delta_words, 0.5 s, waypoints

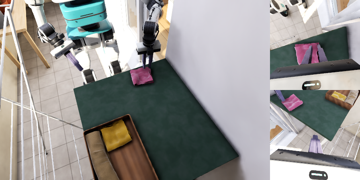R -345 713 662, 52 77 -37, -62 5 -79, 0. L 50 746 706, -3 100 -2, 97 3 23, 24. Base. Camera 784, -3 82 57, 100 3 0

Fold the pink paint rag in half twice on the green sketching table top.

R right 0 tipaway 0 L right 2 down 19 away 7 cw 2
